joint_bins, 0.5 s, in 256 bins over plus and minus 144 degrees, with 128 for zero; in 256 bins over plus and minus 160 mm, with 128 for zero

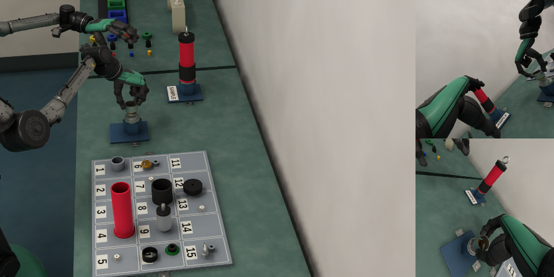R joints 30 13 -38 87 8 -71 32, 546 -54 99, -1 -1 -100, 99 12 -1, 31, tips 16 22 124, 24 68 125, 6 70 125, -10 43 56, -22 42 51. L joints 35 18 -7 52 104 -62 -92, 620 166 154, 39 -60 -70, -39 59 -71, 96, tips 15 12 123, 21 -106 124, 4 -106 125, -12 -107 122, -28 -104 102. Torso joints 341. Base. Camera -124 -1665 1184, 41 71 -58, 86 -50 0

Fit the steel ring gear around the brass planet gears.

128 127 128 128 126 127 131 44 128 128 128 128 128 128 128 128 128 128 128 128 128 128 128 128 128 128 128 128 128 128 255 128 128 128 128 128 128 128 128 128 128 128 128 128 128 128 128 128 128 128
